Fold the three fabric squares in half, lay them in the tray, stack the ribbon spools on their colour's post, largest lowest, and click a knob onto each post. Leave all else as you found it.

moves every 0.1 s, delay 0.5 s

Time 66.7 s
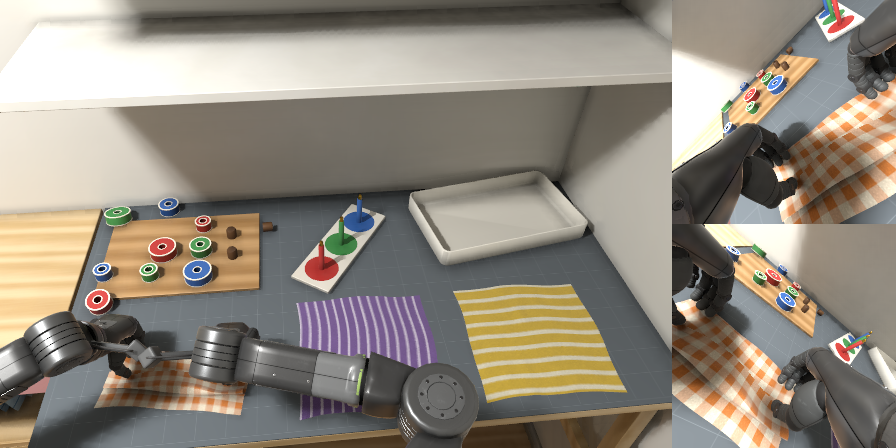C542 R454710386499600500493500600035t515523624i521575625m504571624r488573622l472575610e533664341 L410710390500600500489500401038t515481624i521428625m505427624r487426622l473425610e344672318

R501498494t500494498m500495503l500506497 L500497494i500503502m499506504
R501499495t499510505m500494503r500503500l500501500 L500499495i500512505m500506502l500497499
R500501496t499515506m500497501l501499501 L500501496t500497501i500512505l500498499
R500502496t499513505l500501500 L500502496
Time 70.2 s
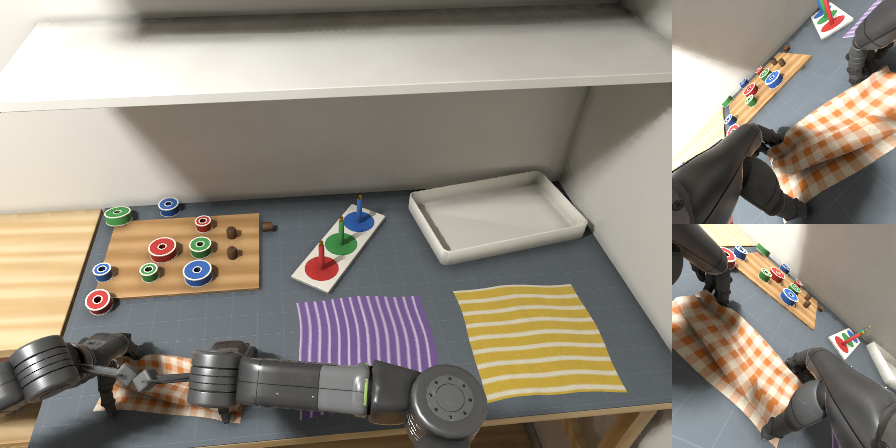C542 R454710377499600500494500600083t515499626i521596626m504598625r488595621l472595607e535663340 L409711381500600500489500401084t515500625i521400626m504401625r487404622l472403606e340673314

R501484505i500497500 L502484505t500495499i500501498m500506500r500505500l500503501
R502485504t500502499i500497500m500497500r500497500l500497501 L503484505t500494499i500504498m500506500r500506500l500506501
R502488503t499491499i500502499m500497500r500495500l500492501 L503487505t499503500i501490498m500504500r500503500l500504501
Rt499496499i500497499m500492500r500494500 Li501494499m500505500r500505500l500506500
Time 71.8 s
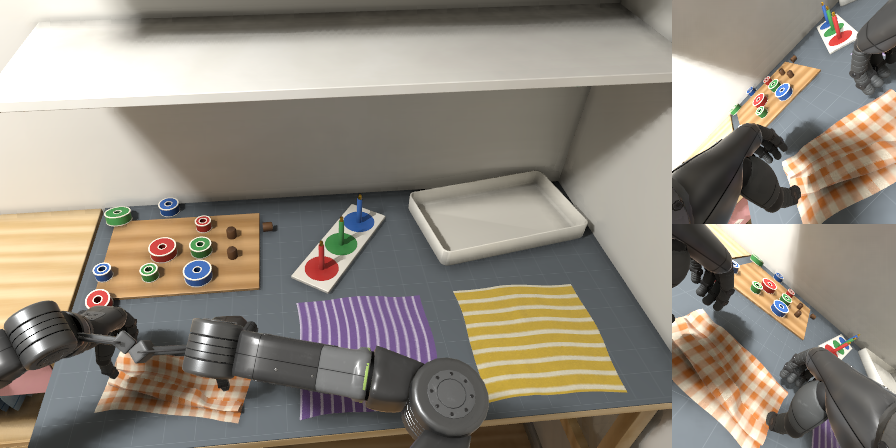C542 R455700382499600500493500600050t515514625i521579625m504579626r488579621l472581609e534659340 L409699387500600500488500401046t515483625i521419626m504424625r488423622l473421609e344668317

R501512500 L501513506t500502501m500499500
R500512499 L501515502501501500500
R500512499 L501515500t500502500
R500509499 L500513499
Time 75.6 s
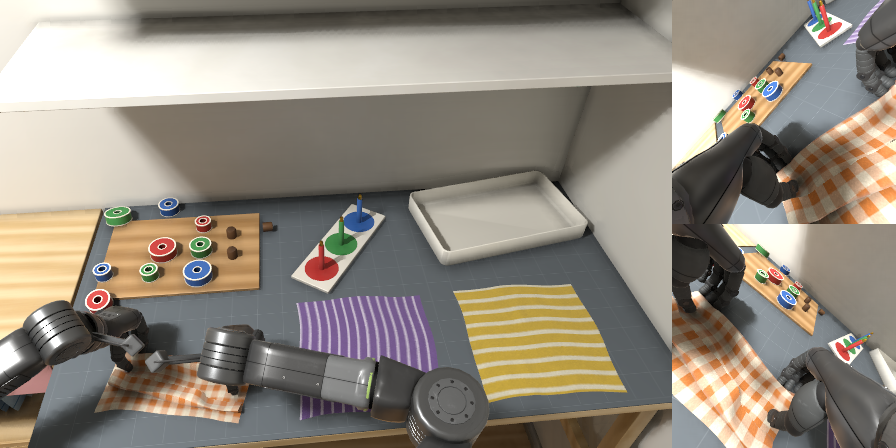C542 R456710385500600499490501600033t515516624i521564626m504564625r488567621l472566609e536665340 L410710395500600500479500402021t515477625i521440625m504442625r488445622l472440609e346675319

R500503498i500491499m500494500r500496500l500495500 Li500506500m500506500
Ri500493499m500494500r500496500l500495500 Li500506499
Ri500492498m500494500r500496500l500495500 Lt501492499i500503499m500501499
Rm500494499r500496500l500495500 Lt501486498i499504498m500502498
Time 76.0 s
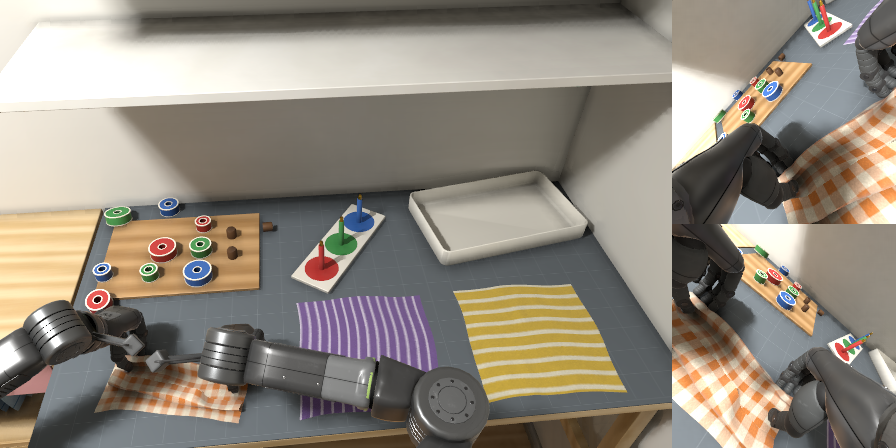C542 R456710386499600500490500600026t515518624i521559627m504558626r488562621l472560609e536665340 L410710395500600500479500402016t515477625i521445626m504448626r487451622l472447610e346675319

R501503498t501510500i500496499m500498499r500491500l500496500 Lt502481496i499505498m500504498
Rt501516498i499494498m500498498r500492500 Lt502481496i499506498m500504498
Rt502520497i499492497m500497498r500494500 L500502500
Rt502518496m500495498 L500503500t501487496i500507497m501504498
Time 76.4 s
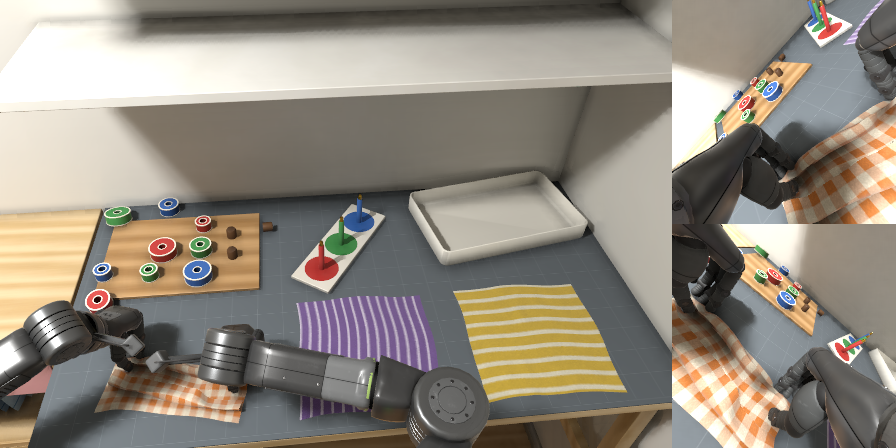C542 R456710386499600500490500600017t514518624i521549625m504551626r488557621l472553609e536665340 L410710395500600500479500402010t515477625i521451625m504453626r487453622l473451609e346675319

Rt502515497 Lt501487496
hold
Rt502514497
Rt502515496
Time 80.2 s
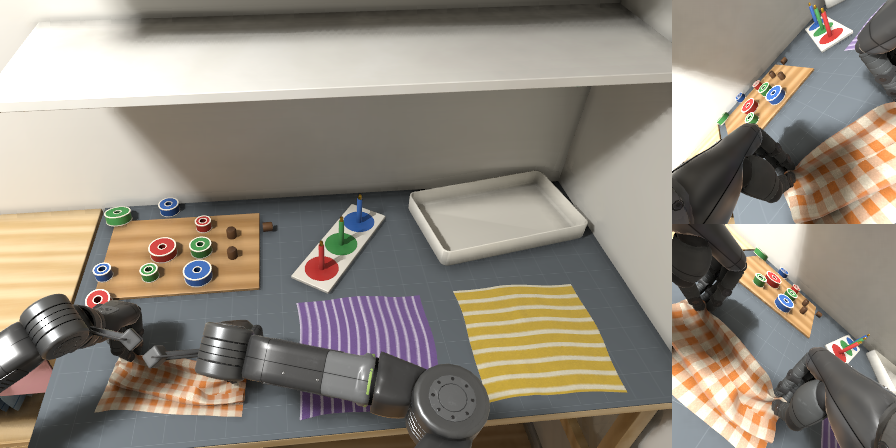C542 R456706385500600500490500599000t515530624i521544623m504544623r488547622l472549609e536663340 L410705394500600500479500402000t516465624i522452625m504454625r487453622l473451609e346673319

R502487495500497500500 L502489488499498500500
R501486495 L502488488499497500500
R501486495500498500500 L501488489
R501486496500498500500 L500487489500498500500
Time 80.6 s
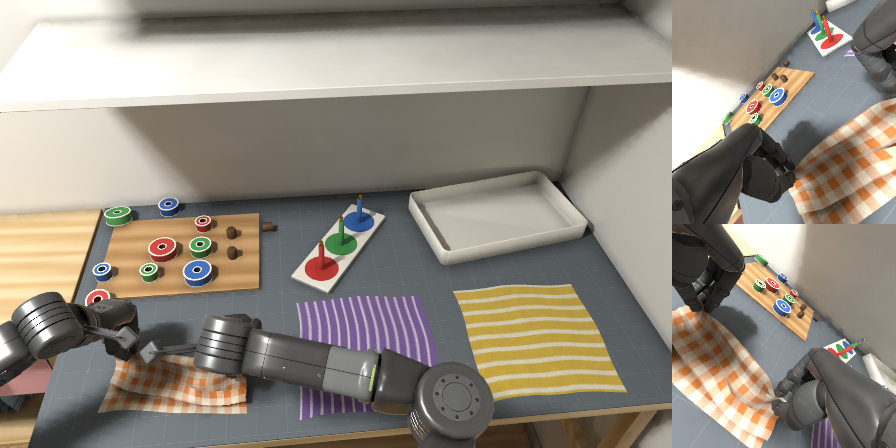C542 R457701384500600500487500599000t515530624i521544623m504544623r488547622l472549609e537660339 L410701390500600500481500402000t516465624i522452625m504454625r487453622l473451609e345671318

R501486496500498500500 L500487490500498500500
R501485497500498500500 L501486491500498500500e499491498
R501485497 L501486492500498500500
R501486497500499500500 L501486492
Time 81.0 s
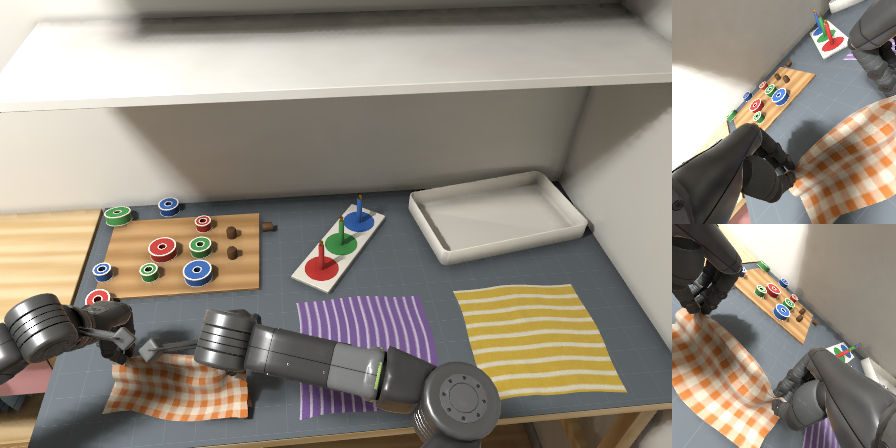C542 R457696382500600500484500599000t515530624i521544623m504544623r488547622l472549609e538658338 L411696386500600500484500401000t516465624i522452625m504454625r487453622l473451609e344668318

R501486497500499500500 L501485492500498500500
R500485497500498500500 L500485492
R500485497 L501485492500498500500
R500486497 L500485493
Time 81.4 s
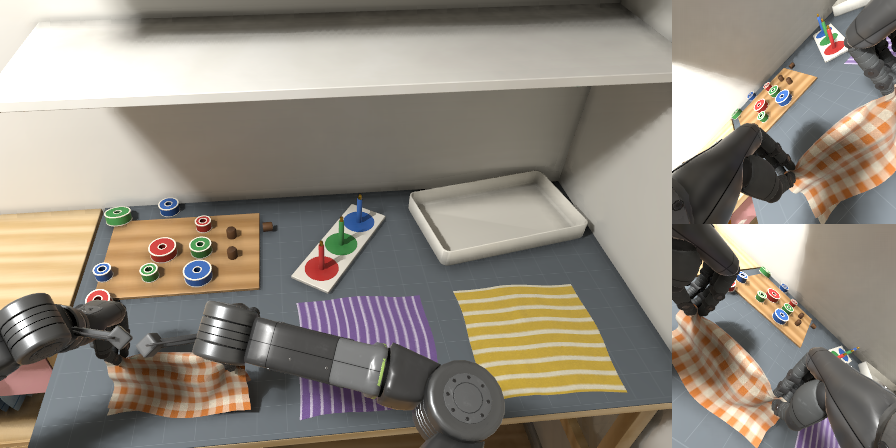C542 R457691381501600500482500598000t515530624i521544623m504544623r488547622l472549609e538656338 L411692383500600500487500401000t516465624i522452625m504454625r487453622l473451609e344665317

R501486498500499500500 L501485493500498500500
R501485498 L501485493
R501485498500498500500 L501484493500498500500
R500485497 L501484493500498500500
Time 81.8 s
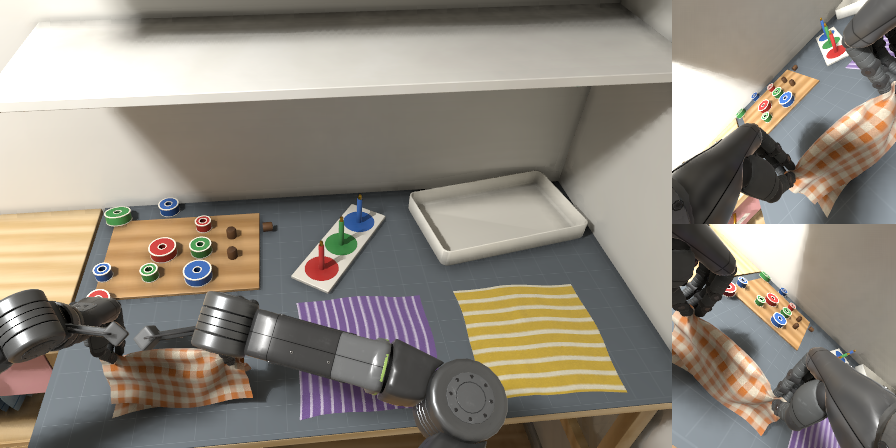C542 R457685380500600500480500598000t515530624i521544623m504544623r488547622l472549609e538654337 L411686380500600500489500401000t516465624i522452625m504454625r487453622l473451609e344663316

R500486497 L500485494
R500486498 L501485494500498500500
R501485498500499500500 L500484494
R501485499 L501484494500498500500
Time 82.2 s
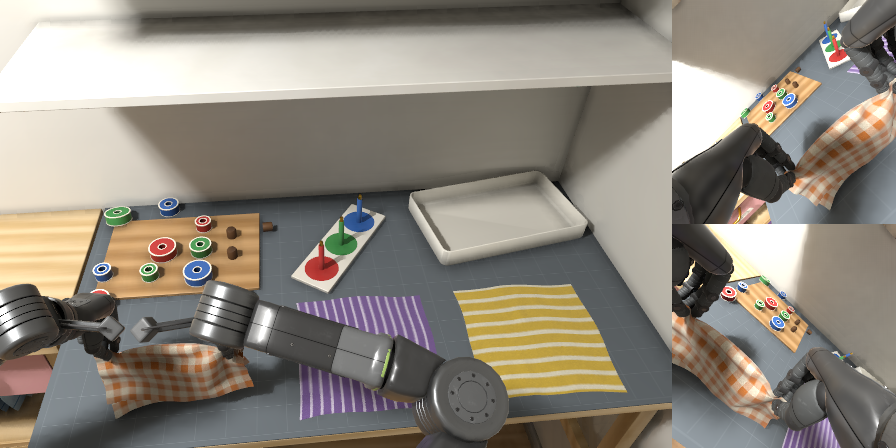C542 R458680380500600500479500598000t515530624i521544623m504544623r488547622l472549609e537652336 L411681378500600500491500400000t516465624i522452625m504454625r487453622l473451609e344660316

R501485498 L500484495
R500489499 L501487496
R500491499501499500500 L500491497500499500500e502493499
hold
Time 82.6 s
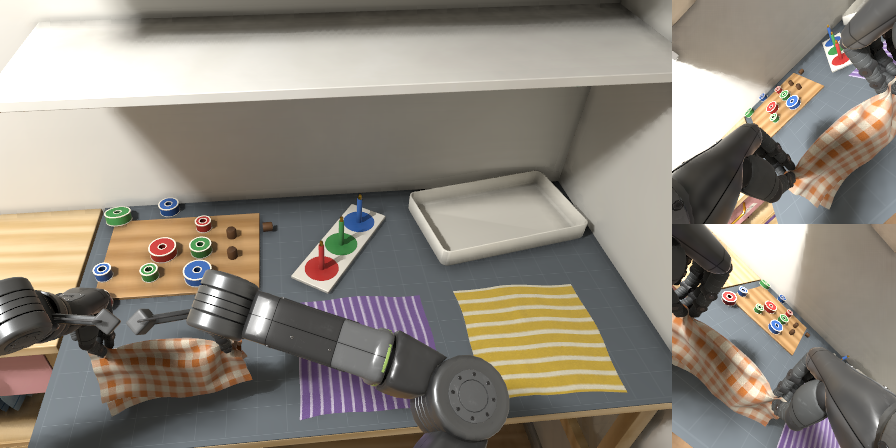C542 R458675379501600500477500597000t515530624i521544623m504544623r488547622l472549609e537649336 L411676376500600500494500400000t516465624i522452625m504454625r487453622l473451609e345657316

hold
L500499499
hold
hold
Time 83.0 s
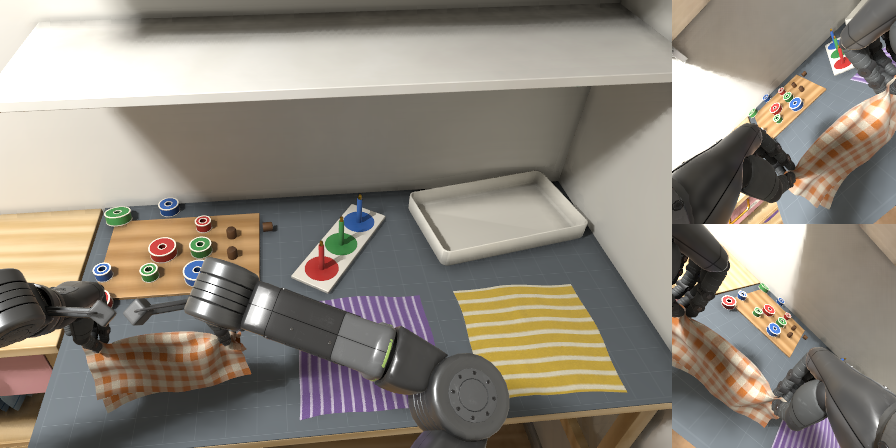C542 R458671379501600500477500597000t515530624i521544623m504544623r488547622l472549609e536647335 L411671375500600500495500400000t516465624i522452625m504454625r487453622l473451609e346654316

hold
hold
hold
hold
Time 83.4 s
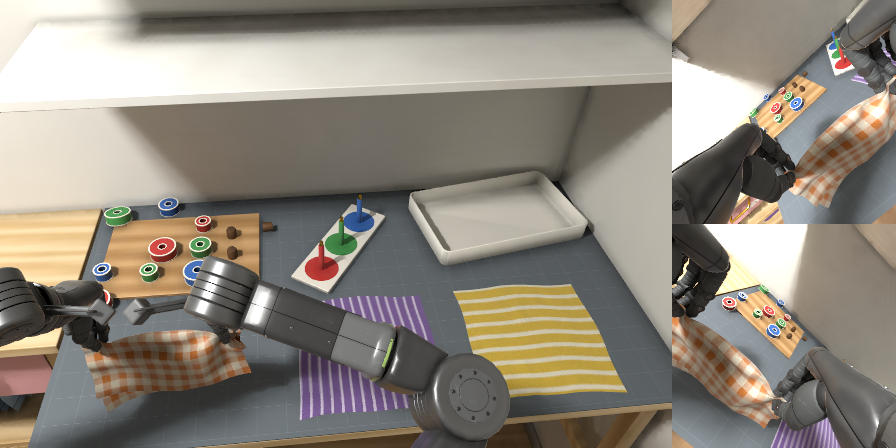C542 R458671379501600501476499597000t515530624i521544623m504544623r488547622l472549609e536647335 L411671375500600500496500400000t516465624i522452625m504454625r487453622l473451609e346654315

hold
R501502499 L501502499
R501506499 L501506499
R500512500499501501500 L500512499
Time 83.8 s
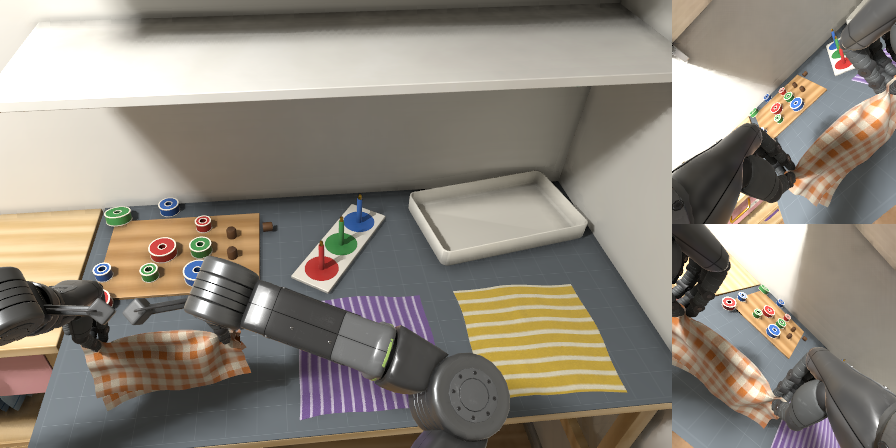C542 R458671379501600501476499597000t515530624i521544623m504544623r488547622l472549609e536647335 L411671375500600500496500400000t516465624i522452625m504454625r487453622l473451609e346654315

R500516500 L500515500
R500518501 L500517501
R501518501 L501518502
R500517502 L500517503
R500517503 L500517503
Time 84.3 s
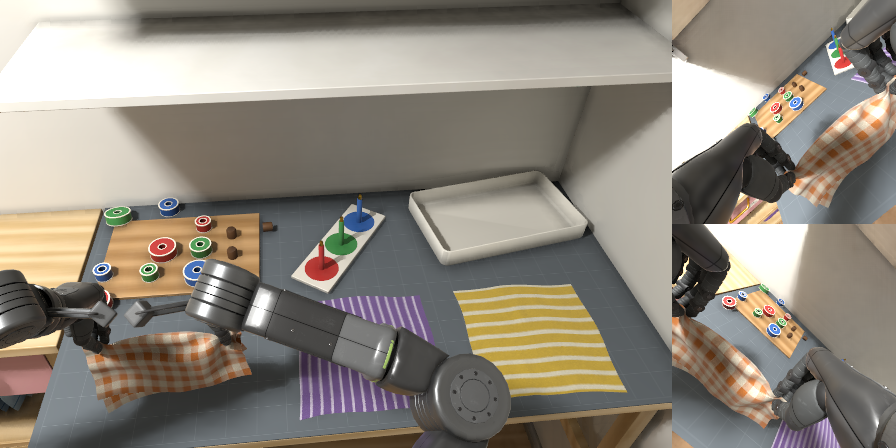C542 R458673379500600501476499597000t515530624i521544623m504544623r488547622l472549609e537648335 L411673375500600500496500400000t516465624i522452625m504454625r487453622l473451609e345655315

R500516505 L499516505
R500516507 L499516507
R499515509 L499515509
R499514510 L499514510
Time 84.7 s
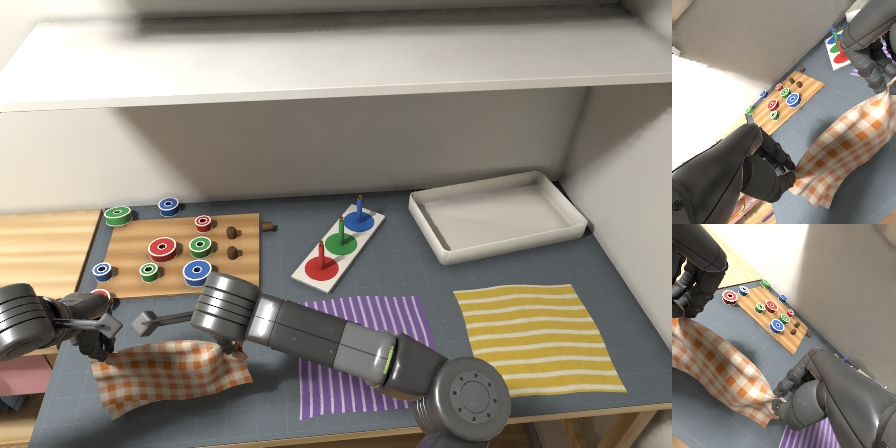C542 R458680380500600500477500597000t515530624i521544623m504544623r488547622l472549609e538652336 L411680376500600500496500400000t516465624i522452625m504454625r487453622l473451609e344659316

R499513511 L499513511
R499513512 L499512512
R500512513 L499512512e503504503
R499512512 L499512512
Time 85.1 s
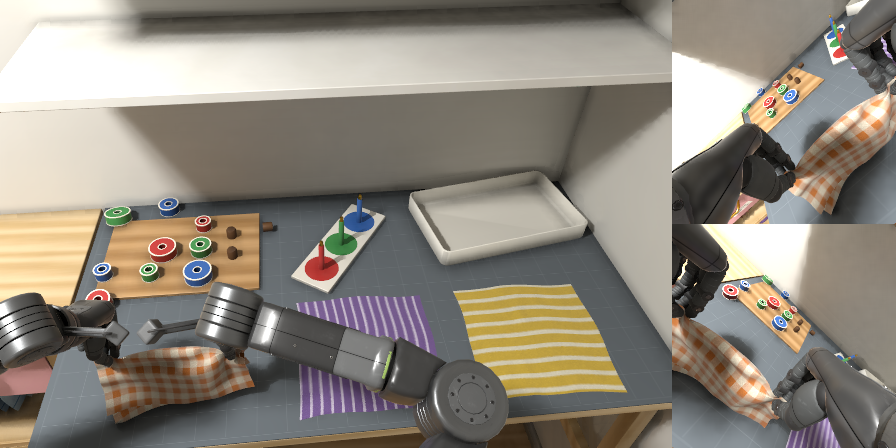C542 R457687383500600500477500597000t515530624i521544623m504544623r488547622l472549609e538655337 L411686379500600500496500400000t516465624i522452625m504454625r487453622l473451609e344662316

R499511512 L498511513
R498511513 L499511513
R499511514 L499511513
R499511513 L499511513
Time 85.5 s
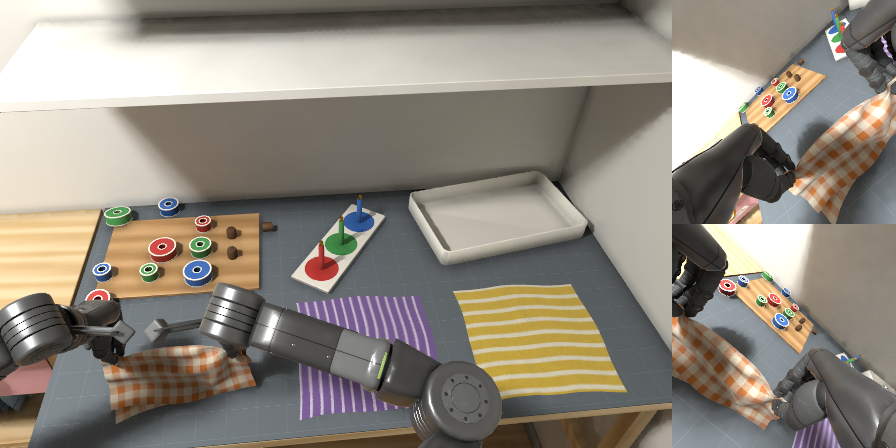C542 R457692388500600500477500597000t515530624i521544623m504544623r488547622l472549609e537658339 L410692383500600499496499400000t516465624i522452625m504454625r487453622l473451609e345665317

R499510513 L498511514
R499510513 L498510514501499501500
R499510514 L499510514
R499510514 L499510513
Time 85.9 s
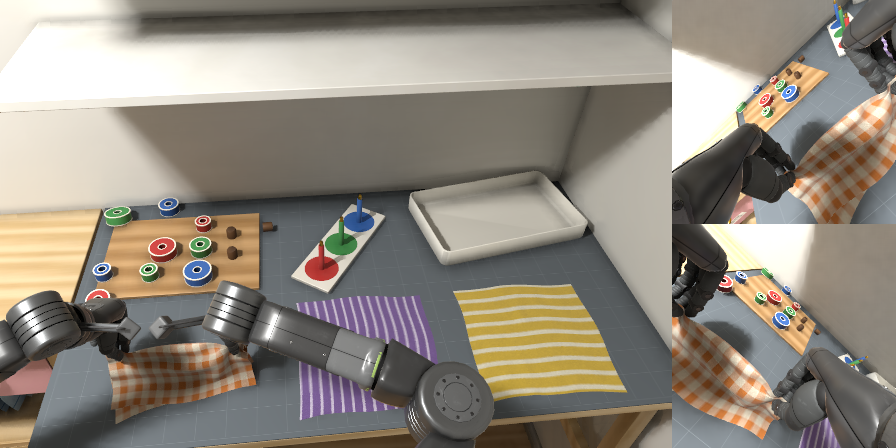C542 R456696393500600500477500597000t515530624i521544623m504544623r488547622l472549609e535661340 L410696388500600500495500400000t516465624i522452625m504454625r487453622l473451609e346667319

R499510515 L499510514500500500500
R499509515 L498509514
R499509515 L499508515
R499508515 L498508515
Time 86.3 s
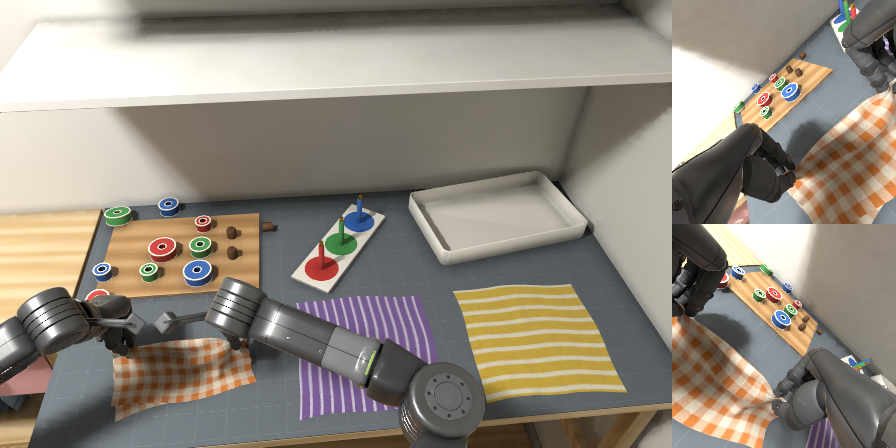C542 R456701398500600500477500597000t515530624i521544623m504544623r488547622l472549609e533663341 L409701394500600500496500400000t516465624i522452625m504454625r487453622l473451609e348669320

R499508515 L499508515
R499507514 L499507515
R498505511 L499505512
R499503508 L499503508
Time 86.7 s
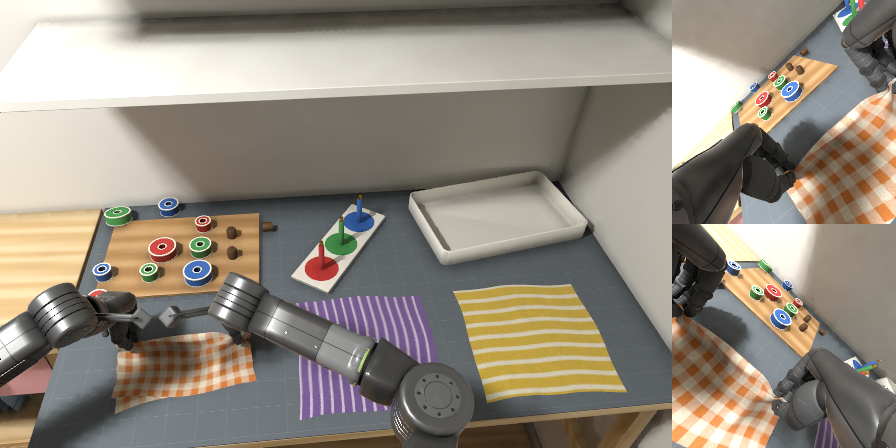C542 R455705404500600500477500597000t515530624i521544623m504544623r488547622l472549609e531666342 L409705400500600500496500400000t516465624i522452625m504454625r487453622l473451609e350671322

R500501504 L500501503
hold
hold
hold
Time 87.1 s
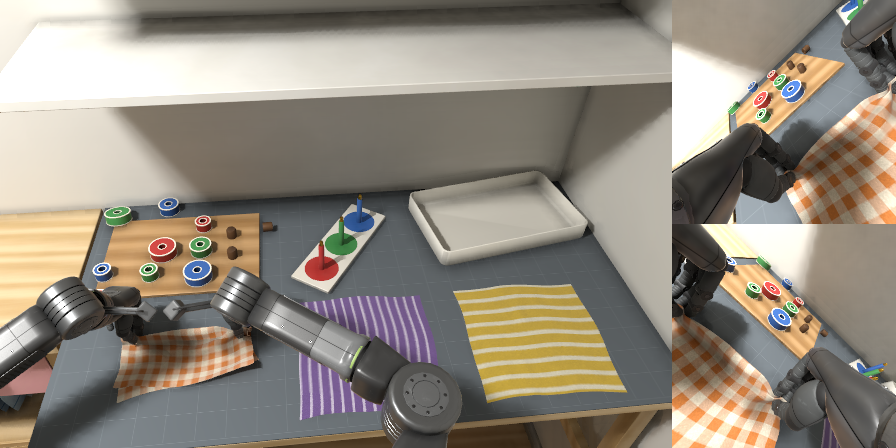C542 R455708410500600500477500597000t515530624i521544623m504544623r488547622l472549609e528668343 L408708406500600500496500400000t516465624i522452625m504454625r487453622l473451609e353673324

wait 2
Rt502512497i500497499m500500501r500501500l500501500 Lt501489497i499506498m500502499r500498500l499499500
R500498499t501502500i501510503m500513504r498513502l497511503 L500498499t500500499i500493502m499489502r499487502l497490502
Rt500486501i501531504m499527503r498531502l498528503 Lt499518501i501470503m499474503r499469502l497474503
R500497499t500476501i501541502m500535501r499532501l501533500 Lt499528501i500462501m500464502r500469501l500466500
Ri499528499r501525498l503525497 L500498499i499474499m500475499r501475498l502477498
R500497499i499515498m501516499r502513498l503511497 L500497499i499487497m501486497l501488498e500497500
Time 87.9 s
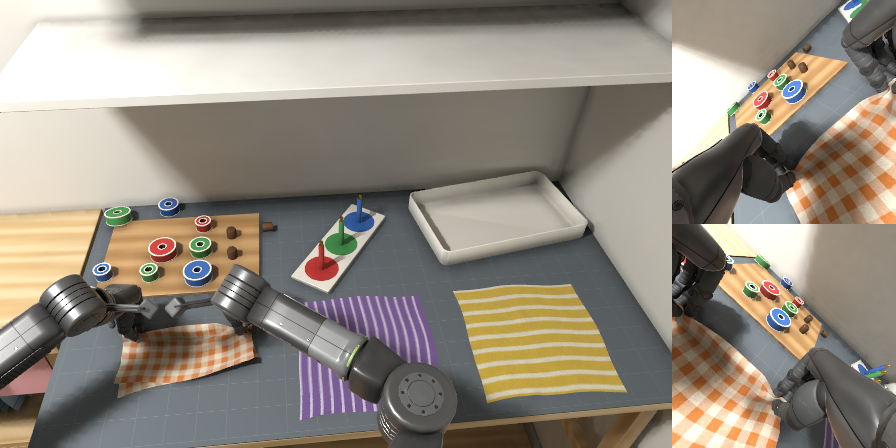C542 R455709411500600500477500597000t515530624i521544623m504544623r488547622l472549609e527668344 L408708407500600500496500400000t516465624i522452625m504454625r487453622l473451609e354673324

Rm501508499l501505498 Lt500505500m500493498r501494499l502493498
Ri500503499m500504499l500505499
R500498499t500499500l500505499 L501498499500501500500r500499500
Ll500497499
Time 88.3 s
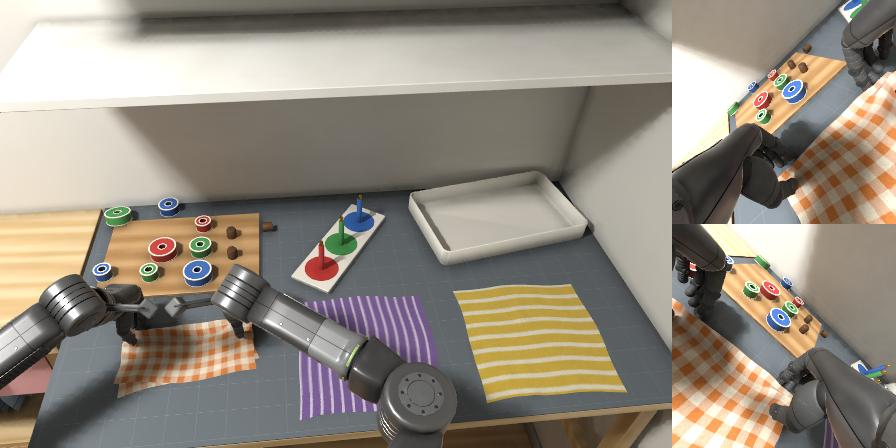C542 R455708411500600500477500597048t515514625i522578627m503576627r486578624l470580612e527668343 L408708407500600500496500400048t515485625i522421628m504423628r487422623l470420612e354673324

hold
L500499499l499497499
hold
R501496498 L500497498
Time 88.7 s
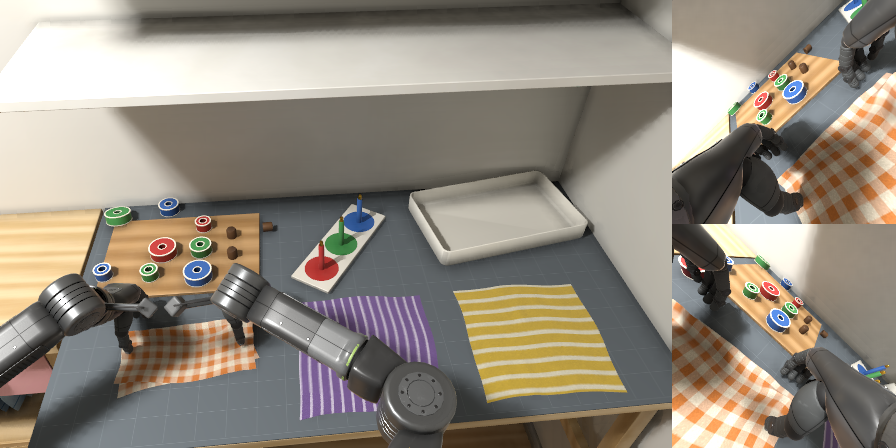C542 R455708412500600500477500597064t515507625i521586626m504587625r488587622l473587610e527668344 L408708407500600500496500400065t515493625i521414625m504414625r488413622l473413610e354672324

R501491497500499500500 L500491498
R501483496 L501483496
R501476495 L501476494501499500500
R502472493 L501473492
R504471491 L501472490
R506473488 L501473489
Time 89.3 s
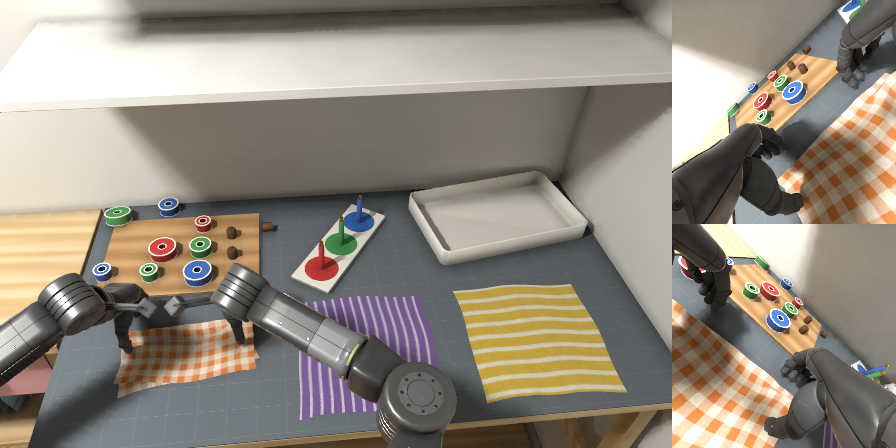C542 R455707411500600500477500597065t515507625i521587625m504587625r488587622l473588610e527667344 L408708407500600500495500400065t515494625i521414625m504413625r488413622l473413610e353672324

R507474487 L501474486
R507477487e506487495 L500477487e498487497
R506482490 L500483489
R503489493 L500489493
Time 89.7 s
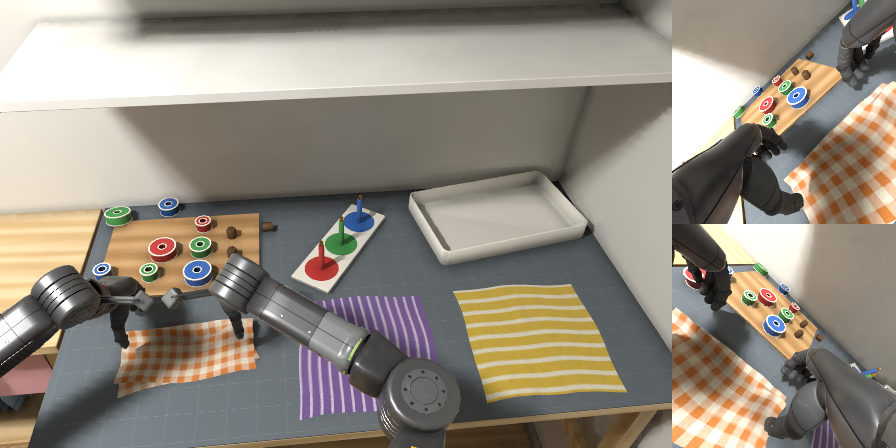C542 R455699410500600500476500597065t515507625i521587625m504587625r488587622l473588610e528663343 L408699405500600501496501400065t515494625i521414625m504413625r488413622l473413610e353668324

L500495496
hold
hold
R501498498
